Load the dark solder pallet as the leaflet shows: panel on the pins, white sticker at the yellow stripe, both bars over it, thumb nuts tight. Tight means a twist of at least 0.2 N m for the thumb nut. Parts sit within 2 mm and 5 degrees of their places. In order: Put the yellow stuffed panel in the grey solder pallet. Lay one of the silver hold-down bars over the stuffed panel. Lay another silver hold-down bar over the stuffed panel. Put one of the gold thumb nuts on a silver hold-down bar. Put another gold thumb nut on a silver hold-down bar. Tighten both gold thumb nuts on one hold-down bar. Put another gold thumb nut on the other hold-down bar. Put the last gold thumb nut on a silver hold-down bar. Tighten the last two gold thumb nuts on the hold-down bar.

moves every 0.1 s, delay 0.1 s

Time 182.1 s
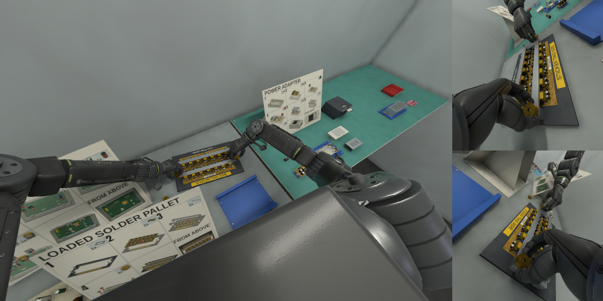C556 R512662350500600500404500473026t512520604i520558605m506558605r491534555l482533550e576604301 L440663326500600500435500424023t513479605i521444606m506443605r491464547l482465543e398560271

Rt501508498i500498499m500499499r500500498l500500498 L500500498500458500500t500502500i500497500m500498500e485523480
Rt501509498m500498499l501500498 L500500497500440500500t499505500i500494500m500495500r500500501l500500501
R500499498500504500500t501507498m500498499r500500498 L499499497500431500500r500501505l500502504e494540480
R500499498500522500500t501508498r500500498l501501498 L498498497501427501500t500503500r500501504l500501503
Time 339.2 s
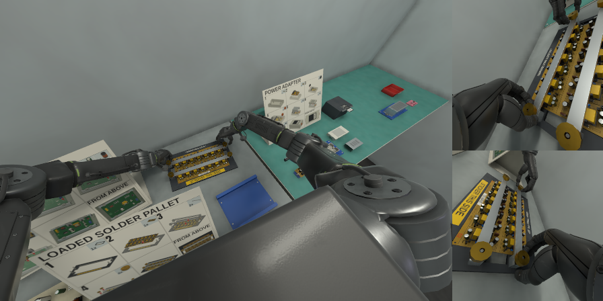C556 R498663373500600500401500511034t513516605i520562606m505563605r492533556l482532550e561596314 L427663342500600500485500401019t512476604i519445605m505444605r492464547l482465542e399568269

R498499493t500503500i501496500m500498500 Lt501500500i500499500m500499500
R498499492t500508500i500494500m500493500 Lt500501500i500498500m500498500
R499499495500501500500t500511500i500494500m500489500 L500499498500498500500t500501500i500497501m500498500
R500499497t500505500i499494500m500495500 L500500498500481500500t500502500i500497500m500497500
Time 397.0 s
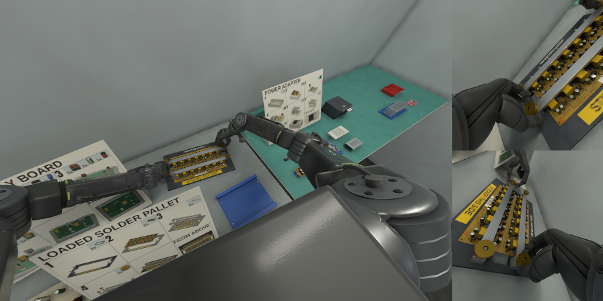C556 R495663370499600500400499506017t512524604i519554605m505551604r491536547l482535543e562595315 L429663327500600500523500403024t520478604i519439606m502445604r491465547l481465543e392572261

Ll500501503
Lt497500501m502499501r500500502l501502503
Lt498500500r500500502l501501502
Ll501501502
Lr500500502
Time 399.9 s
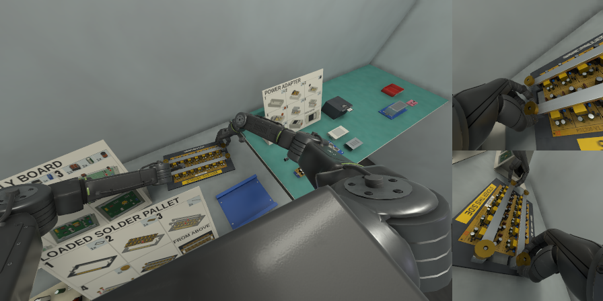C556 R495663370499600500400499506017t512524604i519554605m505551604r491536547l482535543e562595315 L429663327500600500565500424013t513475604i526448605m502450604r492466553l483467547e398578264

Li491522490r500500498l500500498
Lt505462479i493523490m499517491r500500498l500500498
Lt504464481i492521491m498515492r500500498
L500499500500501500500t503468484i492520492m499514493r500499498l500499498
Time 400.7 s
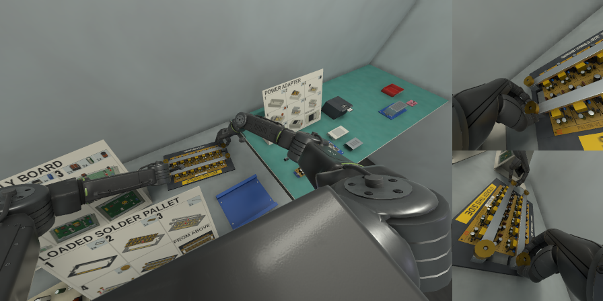C556 R495663370500600500400500507017t512524604i519554605m505551604r491536547l482535543e562595315 L428663327500600500560500420015t515475604i515444606m503451604r492465548l482466543e397577264

L500499499500523500500t502463480i499526489m502513493
L501499499500523500500t500465482i491523490m502511494r500499499
L501499499500524499500t498468485i491521491m501509496e492489497
L502499499500523499500t495470486i492520492m499507497
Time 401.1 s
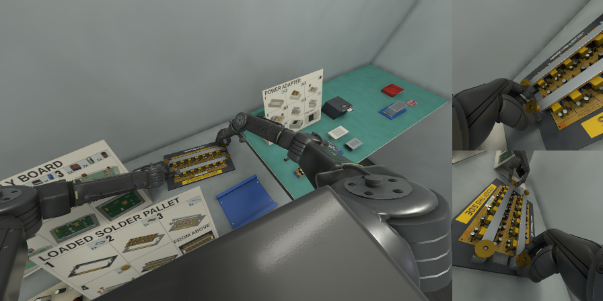C556 R495663370500600500400500507017t512523604i519554605m505551604r491536547l482535543e562595315 L428663327499600500543500410014t519476604i525446606m505452604r492464547l482465543e394575262

L503499499500517499500t494472488m500504498
Lt493474489i490519492
L502499499500505500500t492474489
Lt493470487i495523491m501506497
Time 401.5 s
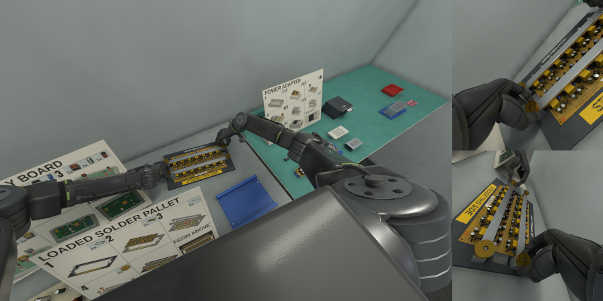C556 R495663370500600500400500507017t512523604i519554605m505551604r491536547l482535543e562595315 L428663327500600500524500403015t520475604i522444606m504452604r492464547l482465543e392572261

Lt494468484i495526489m501508496
Lt502470485i495527489
Rt502523492i499487495m499493497 Lt503476490i494522492m500506497
Rt501508498i500495499m500498499 Lt501492497i497507498m500502499
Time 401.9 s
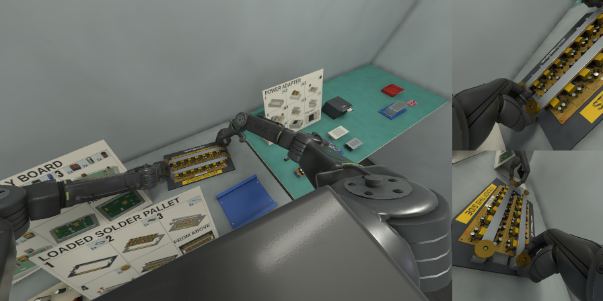C556 R496663370500600500400500507017t512523604i519554605m505551604r491536547l482535543e562595315 L428663327500600500523500403011t510473603i522444606m505454603r492464547l482465543e392572261

Rt500499500i500501500m500501500 Lt501501500i501500500m500499500
Rt500499500m501502500 Lt500501500i501499500m500498500
Rt500499500i499502500m500502500 Lt500501500i500498500m500497500
Rt501499499i500503500m500503500 Lt500502500i500498500m500497500
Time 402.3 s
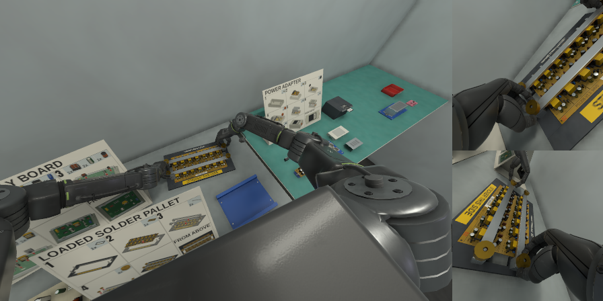C556 R495663370500600500400500506021t511520605i519555605m505552604r491536547l482535543e562595315 L428663327500600500523500403015t511475603i522442606m504453603r492464547l482465543e392572261

Rt501496499i500506500m500506500r500499501l500500501 Lt500505500i500496499m500491501r500501501l500501501
Rt502494499i501506500m500508501r500500503l501498502 Lt501509501i499494499m501484502
Rt501496500r500499504l500498504 Lt502507501i498497500m501483502r500502505l500502504
Rt501499500m500504501r501497504l500499503 Li498499500m501489501r500501504
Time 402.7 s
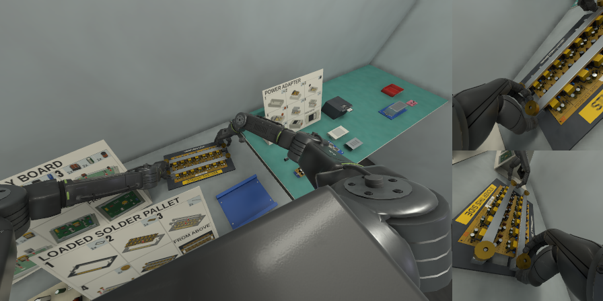C556 R495663370500600500400500506033t512515604i519561605m505560604r491536549l482534544e562595315 L428663327500600500523500403030t511481604i522436606m504441605r492465548l482466544e392572261

Rt500501501r500498503 Li499501500m501499500
Rr500499504l501500501 Lr500500502
Rr500501503l501500501 Lm500503500l501500501
Rr500500502l500500501 Li500501500r500500502
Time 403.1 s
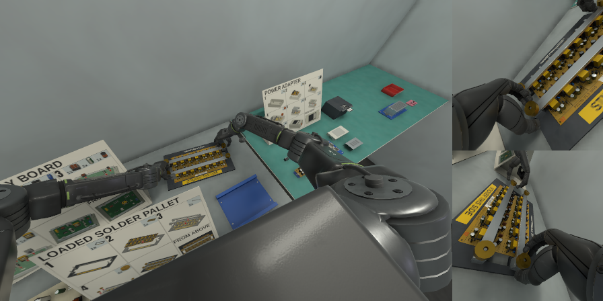C556 R495663370500600500400500506034t513515605i520562605m505562605r492533554l482533547e562595315 L428663327500600500523500403035t512484604i520437606m506436605r492466552l482467547e392572261

R500498499t500499500i500501500m500501500r500500501l500500501 Ll500500501
R500491499l500500501 L501499500r500500502l500500501
R500483498500501500500m500501500l500500501 L501499502500499500500l500500501
R501479496500505500500l500500501 L501499502500493500500l500500501
R502480492500510500500l500500501 L501499501500486500500r500500501l500500502
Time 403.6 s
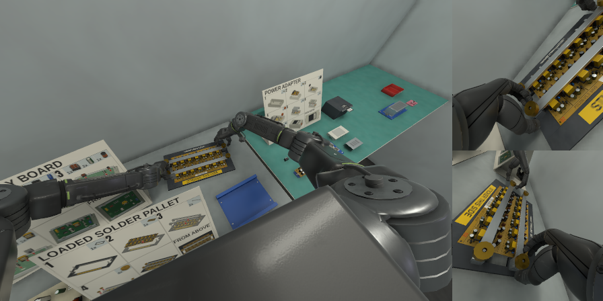C556 R495662370500600500400500507036t513515605i520563605m505563605r492534555l482533548e563595315 L428663327500600500523500403034t512484604i520437606m505437605r492466554l482467548e392572262

R504486488500517500500 L501499499500480500500
R504491484500521500500l501500501 L501499499500477500500
R505496482500523500500 L500499499500476500500e511509507
R505498482500524500500 L500500499500475500500
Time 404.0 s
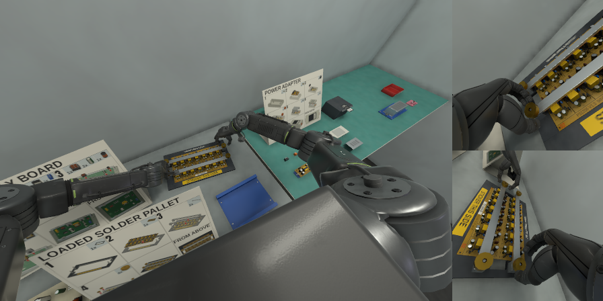C556 R496656368500600500402500518036t513515605i520563605m505563605r492534555l482533549e570593314 L429663328500600500536500407034t512484604i520437606m505437605r492466555l482467550e394574262

R504499482500525500500 L500500499500475500500
R504499482500525501500e517502489 L500500499500475501500
R504499481500525501500 L500500498500476501500
R504499482500525501500 L500499499500476501500
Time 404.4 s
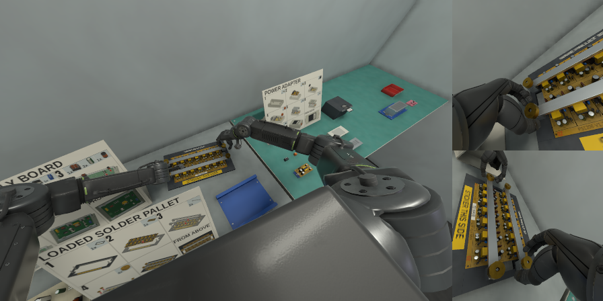C556 R497656362501600500411501545036t513515605i520563605m505563605r492534555l482533550e577594310 L428663328500600500562500422034t512484604i520437606m505437605r492466555l482467550e398577264

R504499482500525500500 L500499499500476500500e515507510
R504499483500525500500 L500499499500476500500e516503513
R504500483500525500500 L500499499500476500500e518498517
R504502483500525500500 L500499499500476501500e519495518
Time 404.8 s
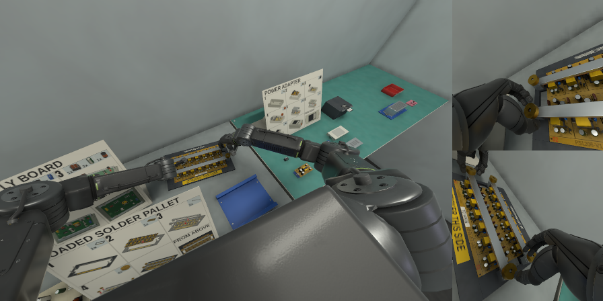C556 R499656357500600500424500565036t513515605i520563605m505563605r492534555l482533550e580596305 L428663328500600500578500437034t512484604i520437606m505437605r492466555l482467550e402579267

R504507486501520500500 L500499499500475501500e520494518
R503512490501514500500 L500499499500475501500e520494517
R502517494 L500499499500475500500e521490519
R500518497500504500500 L500499499500477500500e521489519
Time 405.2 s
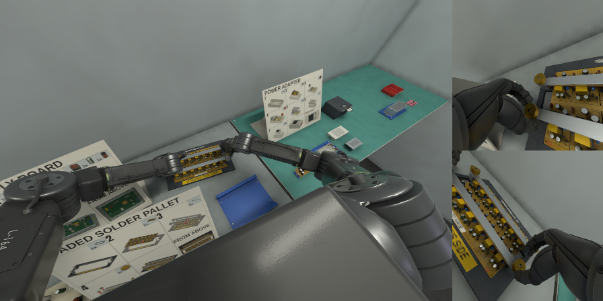C556 R500658353500600500443500582036t513515605i520563605m505563605r492534555l482533550e581601300 L428663328500600500593500463034t512484604i520437606m505437605r492466555l482467550e407578272

R500514498 L500499499500483500500
hold
hold
hold
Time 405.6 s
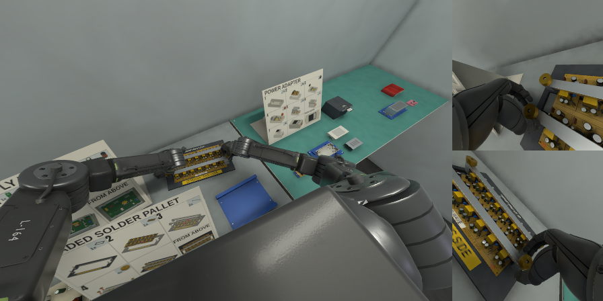C556 R500663352500600500446500584036t513515605i520563605m505563605r492534555l482533550e579603299 L428663328500600500599500483034t512484604i520437606m505437605r492466555l482467550e412575276

hold
Lt500497500i500504500m500503500
L500500498t500492500i500510500m500508500
Lt500488500i500512500m500512500
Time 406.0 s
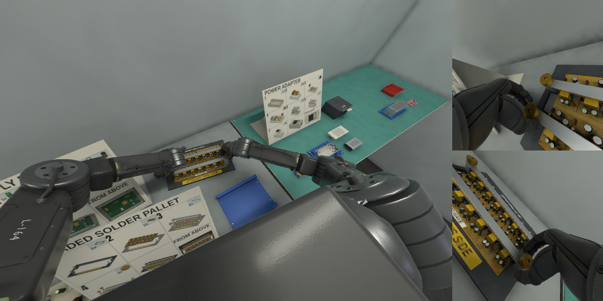C556 R500663352500600500446500584036t513515605i520563605m505563605r492534555l482533550e579603299 L428663328500600500599500484033t512483604i520438606m505438605r492466555l482467550e412575277

Lt500492500i499507499m500508500
Lt500502500i499502499m500503500
Lt501488496i498508497m500505497r500500499l500500499
Lt502476492i498514496m499510495r500500497l501500498
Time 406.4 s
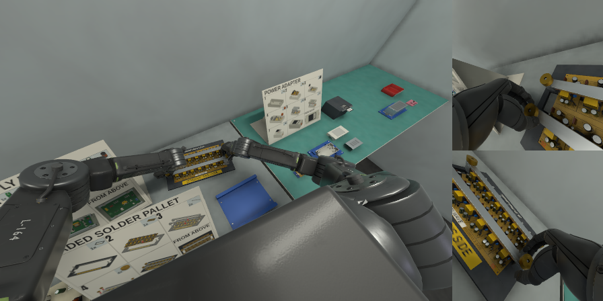C556 R500663352500600500446500584036t513515605i520563605m505563605r492534555l482533550e579603299 L428663328500600500599500484022t512480605i520446606m505446606r492466555l482467550e412575277

Lt504467486i497517494m499513493
Ll501500498
Li497517494m500514494r500500498l500500498
Lt503469487i498518493r500500498l500500498
Lr499500498l500500498
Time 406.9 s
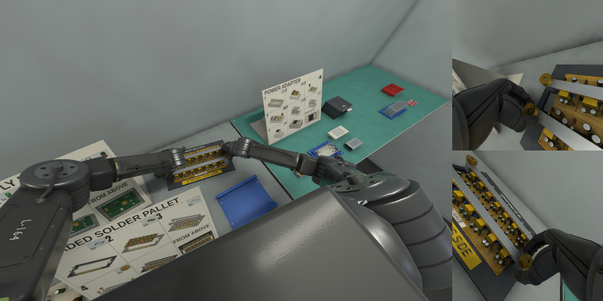C556 R500663352500600500446500584036t513515605i520563605m505563605r492534555l482533550e579603299 L429663328500600500599500484018t513477604i519447606m504447605r492466553l483467548e412575277

R499499499t500504500i500498500m500498500
R499499501t500509500i500492500m500492500 Lr500500498l500499498
R500499502t500513500i500489500m500488500
Rt500511500i500489500m500489500
Rt501511497i500497499m500496498l500500499 Lr500499498l500499499
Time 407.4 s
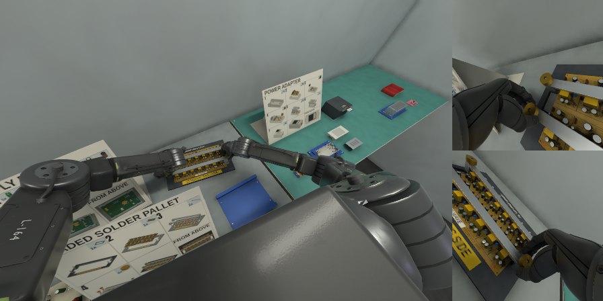C556 R500663352500600500446500584022t513522605i520556605m505557605r492534555l482533550e579603299 L429663328500600500599500484017t513478604i522448606m505447605r492466549l482466545e412575277

R500500500t502527488i499492496m499490494r500500498l500500498
Rt504540477i498485493m499483490
Ri498484493r500500497l501500498
R500499500500501500500t504538478i497481492m499479490l501500498
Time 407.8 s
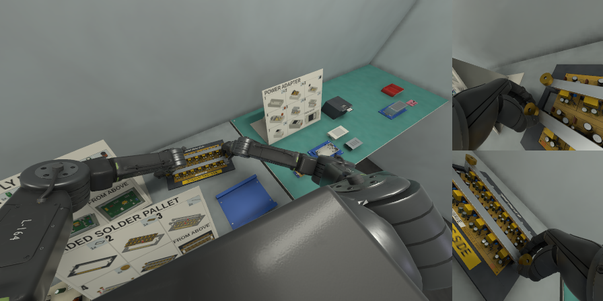C556 R500663353500600500446500584017t514525604i520553604m505556605r492534554l482533548e579603299 L429663328500600500599500484017t513478605i522448606m505447605r492465548l482465544e412575277

R500499500500506500500t503537479r500500498 Lr499499499l500499499
R500499499500512500500i496483493m498478489r500500498l500500498
R499499498500517500500t502538478i495483493r500500498l500500498
R500499499501520500500
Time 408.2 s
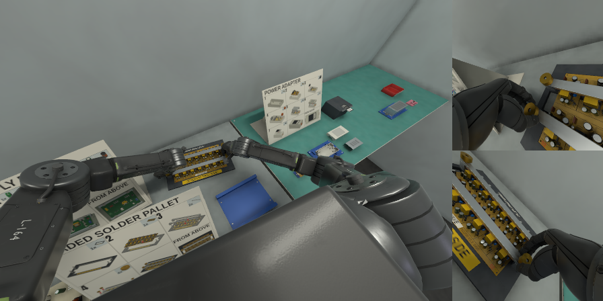C556 R500663353500600500450500587016t515526604i522552604m507556605r492533551l483533546e578604298 L429663328500600500599500484017t514478605i522448606m505447605r491464547l482465543e412575277

R501499500501521499500i497488495m502477488r500500498l500501498
R503499501501522499500
R503499501500522499500
R502499500500521500500t505536479i496490495r500501499l500501499
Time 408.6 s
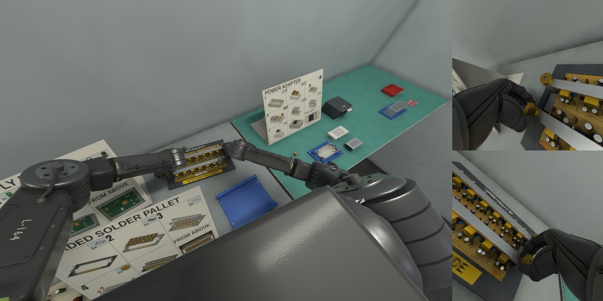C556 R500663352500600500469500595013t512527604i521548603m506558605r492533549l482534544e575608296 L429663328500600500599500484017t514478605i522448606m505448605r491464547l481464543e412575277

R502499500500516500500 Lt501469486m500511494r500499500
Rt507536479i496490496m496474487
hold
Rt511535479i498491496m497473486r499501499
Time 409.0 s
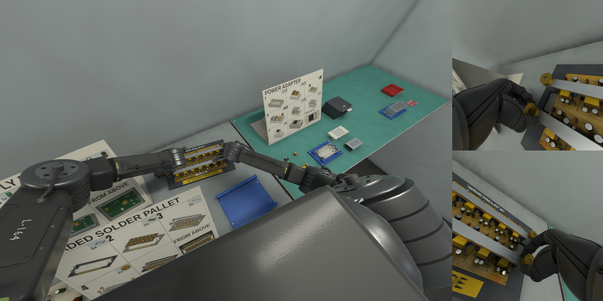C556 R500663352499600500486500599012t508528603i519547603m507559605r492534548l482535543e571611294 L429663328500600500599500484018t514479605i522449605m506448604r491464547l481464543e413575277

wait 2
Rt506520492i499496498m500485494
Rt499500500i500500501m500499500r501500500
Rt500499500i500501500m500501500 Lt500468487m499510496
Rt500499500i499501500m500501500
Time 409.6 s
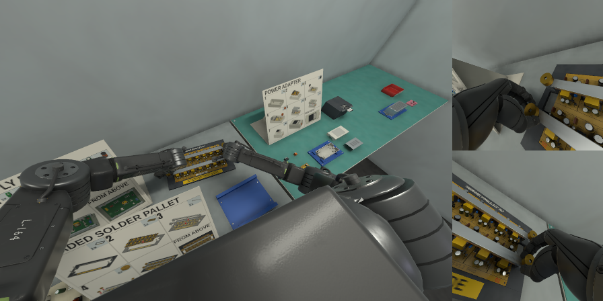C556 R500663352499600500487500599014t508527603i520547603m505560606r491535547l482535543e571611293 L429663328500600500599500484018t514479604i522449605m506448604r491464547l481464543e413575277

Rt501499500i499502500m500502500
Rt500498500i500503500m500502500
Rt502490500i500512501m500508499r499500503l500499503
Rt503487500i500520501m500510499r499499503
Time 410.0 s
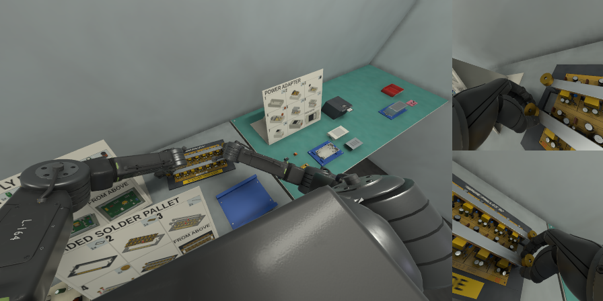C556 R500663352499600500487500599019t508524603i520549603m505563606r492535547l482535543e571611294 L429663328500600500599500484018t514479604i522449605m505448605r491464547l481464543e413575277

Rt504490501i499521501m500506500r500499506l501498503
Ri499510501m500501500l500499503 Lt501467486
Ri500500501m500497500l500499503
Ri500496500m500496500r500500502l500500503
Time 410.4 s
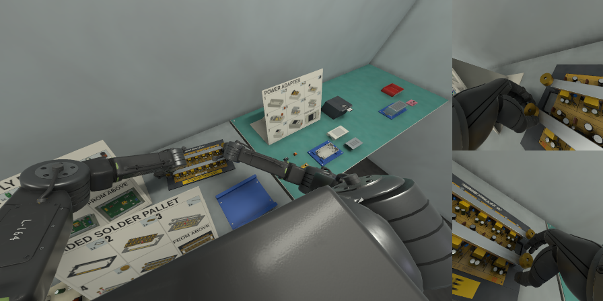C556 R500663353500600500488500599045t511512604i520570605m505570605r492534553l482533547e570611293 L429663328500600500599500484018t513479604i522449605m505448605r491464547l481464543e412575277

Rt501500500
hold
Lt500483495i497508497m500506497
Lt500501500i500501500m500501500
Li500499500m500499500
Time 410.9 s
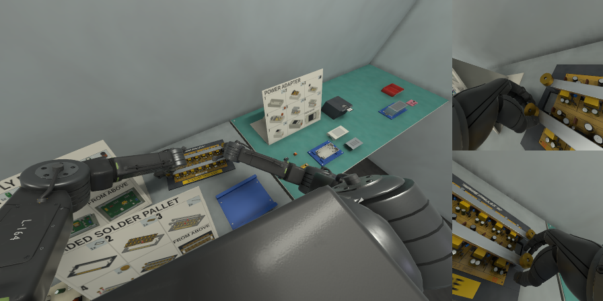C556 R500663353500600500488500599042t512512604i520566605m505566605r492534555l482533550e570611293 L429663328500600500599500484019t513479605i522448606m505448605r491464547l481464543e412575277

Lt500501500i500499500m500498500
Lt499500500i500498500m500497500
Lt499501500i500497500m500497500
Lt499506499i500489499m500492500r500502502l501502502
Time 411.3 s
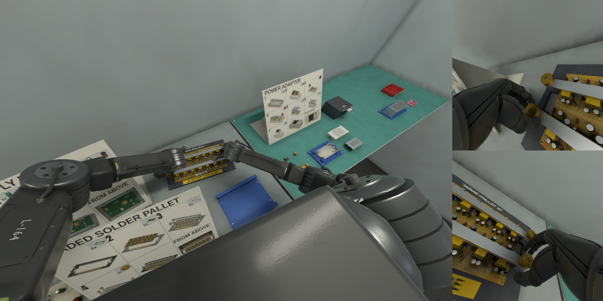C556 R500663353500600500488500599042t512512604i520566605m505566605r492534555l482533550e571611294 L429663328500600500599500484024t514482605i522446606m505445605r491464547l481464543e412575277

Lt498508499i499489499m500491500r500501502l500501502
Lt499505500r500502505l500501503
Lt499500500i498497500l500501502
Ll501502503
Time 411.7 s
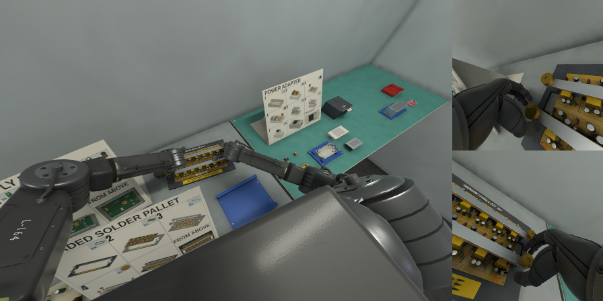C556 R500663353500600500488500599042t512512604i520566605m505566605r492534555l482533550e571611294 L429663328500600500599500484040t513489604i521436605m505436605r491466551l481466545e412575277

Lt500498500m500499500r500500502l501501503
Ll501501502
Lr500500502
Lr500500502l500500501
hold
R500497499 L500497499i500499500m500499500e501496502
R500493499 L500493499l500500501e501491504
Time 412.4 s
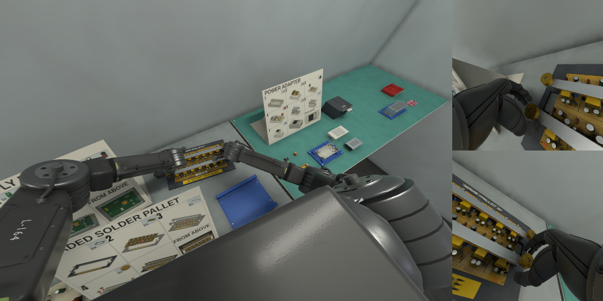C556 R500663353500600500488500599042t512512604i520566605m505566605r492534555l482533550e571611294 L429663328500600500599500484039t512487604i520435605m505435605r491466555l482468549e412575277

R500488499 L500488499e500486505
R500483499 L500483498e498482505
R500477499 L500477499e497477506
R500471499 L499471498e496471506
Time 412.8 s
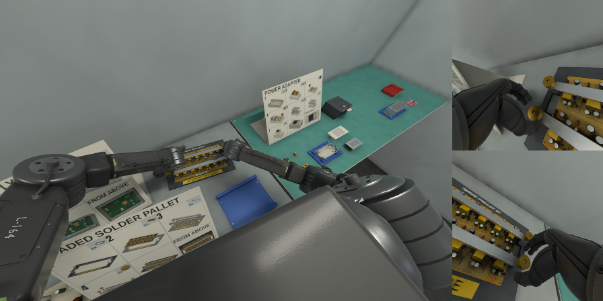C556 R500660353500600500488500599042t512512604i520566605m505566605r492534555l482533550e571611294 L429660327500600500599500483040t513487604i520434605m505434605r491466555l482468550e412572278

R500472499 L499472499e496473505
Le499481504
L500490499
hold
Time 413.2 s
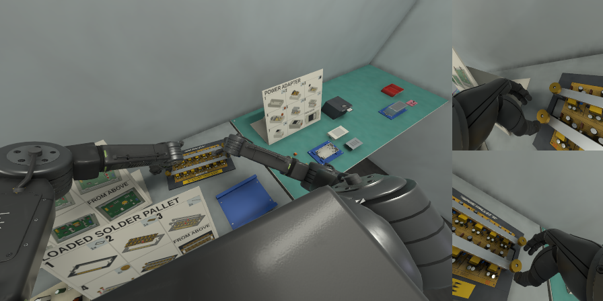C556 R500652353500600500488500599042t512512604i520566605m505566605r492534555l482533550e572609296 L428652327500600500599500484040t513487604i520434605m505434605r491466555l482468550e410563279

R500498499
hold
hold
R508488493503500500500t500496500i500504500m500504500 L500484494501500503500t500505500i500495500m500495500e503480505
R517477487505500500500e522491497 L500468488501500506500e508459509
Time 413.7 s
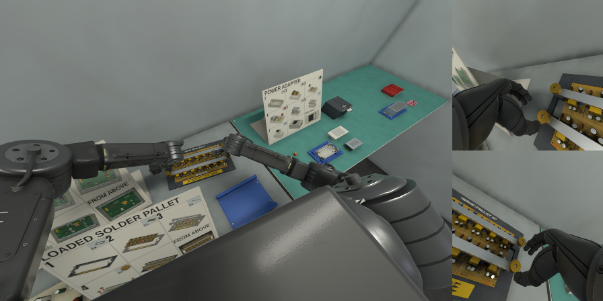C556 R501652353500600500488500599042t512512604i520566605m505567605r492534555l482533550e572609296 L429652327500600500599500484040t513487604i520434605m505434605r491466555l482468550e411563280

R526464480506500501500e537476504 L498452480501500508500e507440508
R530457476505499501500e549443527 L496444471501500507500t500502500e503433502
R534453474502499500500e552417541 L494445461500499503500e493436492
R537454474498500499500e547408540 L491451453499499499500e484443483
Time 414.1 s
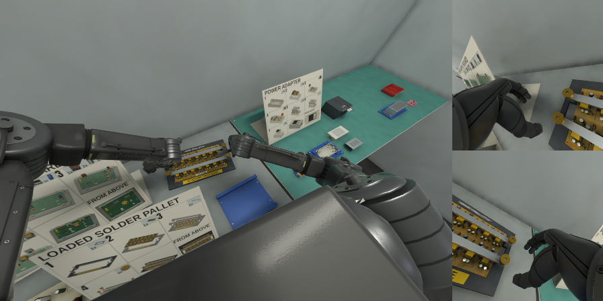C556 R507641348499600507487493599049t512509604i520570605m505570605r492534555l482533550e582603297 L428638322493600502598507483049t512491604i520430605m506429605r491466555l482468550e412548282

R537459476494502499500e539419524 L490465449498499495500e482450479
R533465479492502499500e530438510 L490477451498500493500e482461479
R522475485 L493487463498500494500
hold
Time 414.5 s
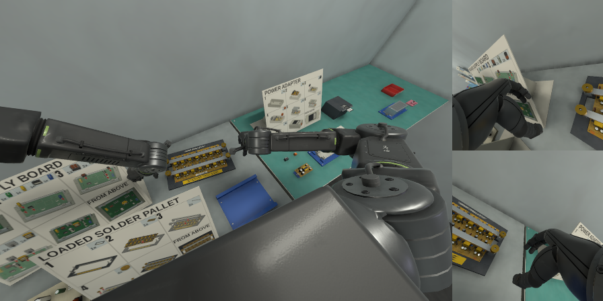C556 R518629341499600503488497599049t512508604i520570605m505570605r492534555l482533550e595578307 L425627308497600502599503483050t512492604i520430605m506429605r491466555l482468550e407531276

R505494496 L499497490
hold
R500499499499500499500
hold
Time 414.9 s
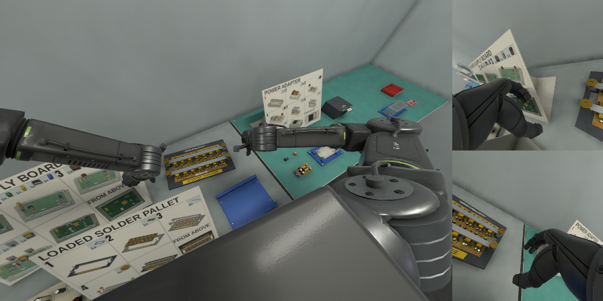C556 R520626340500600501488499599049t512508604i520570605m505570605r492534555l482533550e598572307 L425626304500600500599500483050t512492604i520430605m506429605r491466555l482468550e405528274

hold
hold
hold
hold
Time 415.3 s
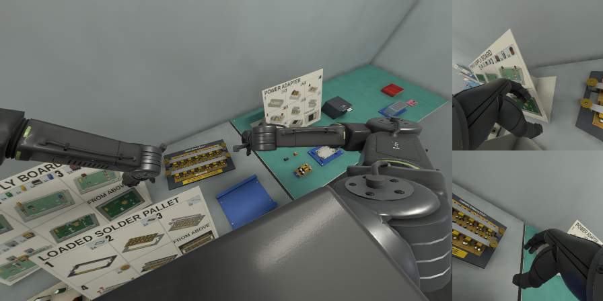C556 R520626339500600500488500599049t512508604i520570605m505570605r492534555l482533550e598572307 L425626304500600500599500483050t512492604i520430605m506429605r491466555l482468550e405528274

L499500499
hold
L499500499
L499500499
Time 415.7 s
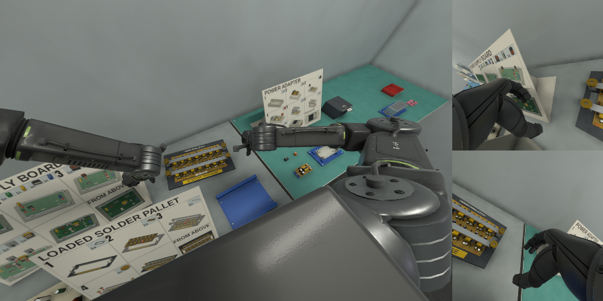C556 R520626339500600500488500599049t512508604i520570605m505570605r492534555l482533550e598572307 L425626304500600500599500483050t512492604i520430605m506429605r491466555l482468550e405528274

hold
hold
